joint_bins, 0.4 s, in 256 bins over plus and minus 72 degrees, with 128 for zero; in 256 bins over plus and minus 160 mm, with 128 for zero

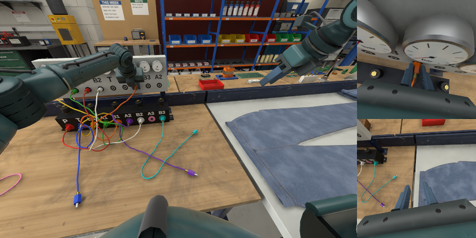R joints 117 78 -85 107 96 -88 16, 455 -372 303, 52 13 -85, 25 -97 1, 32. L joints 98 14 -92 50 74 -67 41, 721 120 197, 59 0 -81, 1 -100 0, 18. Torso joints 337. Base. Camera 109 -12 456, 77 -11 -63, -15 -99 0

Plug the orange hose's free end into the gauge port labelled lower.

129 129 128 129 128 128 128 75 130 133 128 139 127 125 134 1 128 129 128 128
